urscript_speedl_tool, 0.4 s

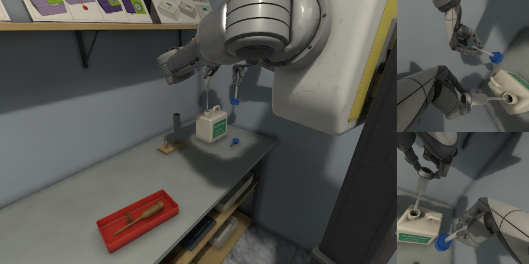R 220 285 1212, -4 100 5, -47 -7 88, 3, tips 16 38 134, 26 58 136, 6 57 136, -11 46 60. L 54 236 1181, -40 86 32, -62 0 -78, 13, tips 15 -30 134, 17 -70 135, 7 -48 68, -11 -47 60. Base. Camera 629, 0 44 90, 100 0 0

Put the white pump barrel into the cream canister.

speedl(in_tool([0.000, 0.000, 0.000, 0.00, 0.00, 0.00]), a=5) # right
rq_move(255) # right
set_thumb([0.000, 0.000, 0.000]) # right
set_index([0.000, 0.000, 0.000]) # right
set_middle([0.000, 0.000, 0.000]) # right
set_ring([0.000, 0.000, 0.000]) # right
speedl(in_tool([0.010, 0.000, 0.016, 0.00, 0.00, 0.00]), a=5) # left
rq_move(255) # left
set_thumb([-0.002, -0.002, -0.001]) # left
set_index([0.000, 0.000, 0.000]) # left
set_middle([0.000, 0.000, 0.000]) # left
set_ring([0.000, 0.000, 0.000]) # left
set_base([0.000, 0.000, 0.000])
